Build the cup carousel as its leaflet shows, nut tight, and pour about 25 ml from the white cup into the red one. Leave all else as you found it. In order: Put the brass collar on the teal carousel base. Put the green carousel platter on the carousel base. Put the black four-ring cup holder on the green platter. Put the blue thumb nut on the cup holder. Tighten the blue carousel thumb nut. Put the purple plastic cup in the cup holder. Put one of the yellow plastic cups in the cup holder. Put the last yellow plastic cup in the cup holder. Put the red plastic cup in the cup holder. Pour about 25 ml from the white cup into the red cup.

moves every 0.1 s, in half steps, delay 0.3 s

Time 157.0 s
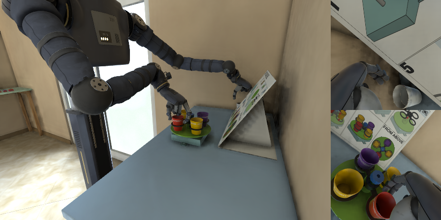C518 R512560406499600500586501449059t515510624i524584625m506584625r490541560l478540554e455520346 L616560485506593535402500518066t515494624i524413626m506413625r490460566l479461560e520504513

R498452498t500497500i500503500m500503500r500500502e517484495 L498536500
R496428489500494500500t500496500i500504500m500504500e519474483 L498540498
R490416476500488500500r500499501l501500501e514470468 L500536500
R480430454500478500500r500499501e491468437 L500534500
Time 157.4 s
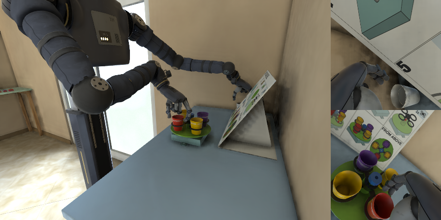C518 R511552406499600500587500450065t515507624i524586625m506587625r490541564l478540558e457518346 L616565485506593535402500518066t515494624i524413626m506413625r490460566l479461560e520505512

R472454438500472500500e468468419 L498530498
R479478456500480500500r500500501l500499501 L498516498
R493494484
hold
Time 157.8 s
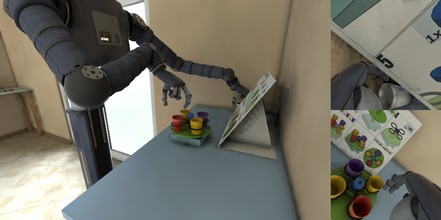C518 R508540397500600499593500463070t515504624i524589625m506589625r490540565l479540559e455511333 L616572485506593535402500518066t515494624i524413626m506413625r490460566l479461560e520508509

Lt500495500i500504500m500504500
Lt500488500i500511500m500512500
Lt500488500i500511500m500512500
Lt500489500i500511500m500511500
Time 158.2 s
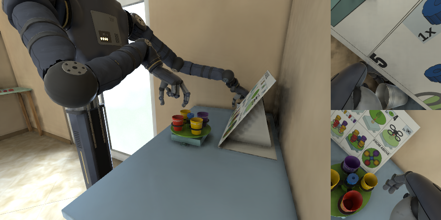C518 R507539395500600499594500466070t515504624i524589625m506589625r490540566l479539560e453510331 L616572485506593535402500518065t515493624i524413626m506413625r490460566l479461560e520508509

Lt500496500i500502500m500502500l500500499
Lt500491498i499504499m500504498r500500497l500500498
Lt501485497i499505499m500506498l500500497
Lt501485497i499507499m500507498r500500497l501500497
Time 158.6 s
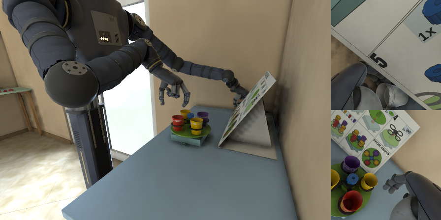C518 R507539395500600500594500466070t515504624i524589625m506589625r490540566l479539560e453510331 L616572485506593535402500518042t515482625i524425626m506425626r490460566l479461560e520508509

R497498493500498500500 L500496500t501484497i499509499m500510498r500500497
R486490465500484500500 L500476500r500500497l501499498
R473482436500470500500 L500452500r500500497l500500498
R465478423502464500500 L498432498r500500497l500500498
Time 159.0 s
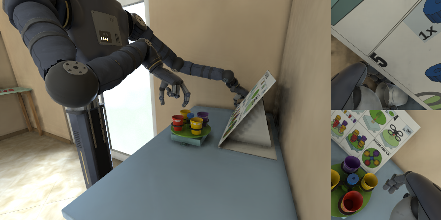C518 R506539394500600500595500468070t515504624i524589625m506589625r490540566l479539560e453510330 L616572485506593535402500518039t515480624i523426625m506425625r490460562l479461556e520508509

R465476421502464500500e410440409 L496420497t500485497i500507498m500508498l500500498
R467476421500464500500e403432418 L498416500t500487498i500507499r500499497l500499498
R467478423500464500500e396430431 L500418502i500506499m500507498l500499498
R466478425502464500500 L491424494498502502500
